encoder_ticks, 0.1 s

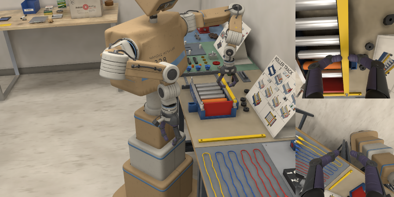R joints 118 48 -123 119 -70 10 -12, 342 -326 186, 0 0 -100, -98 18 0, 27, tips 0 -22 146, 0 21 147. L joints 101 61 -125 132 -68 -12 20, 252 358 97, -2 2 -100, 73 68 0, 12, tips 0 15 130, 0 -13 130. Torso joints 575. Base. Camera 964 -1164 995, -57 65 -50, 77 63 -5
3387,2592,643,3399,1249,2156,1910,27,0,-22,146,0,21,147,3197,2737,631,3547,1270,1910,2277,12,0,15,130,0,-13,130,575,0,0,2048

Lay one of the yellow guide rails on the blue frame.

3387,2592,643,3399,1249,2157,1910,27,0,-22,146,0,22,147,3195,2738,632,3540,1272,1911,2270,0,0,-1,118,0,9,117,575,0,0,2048
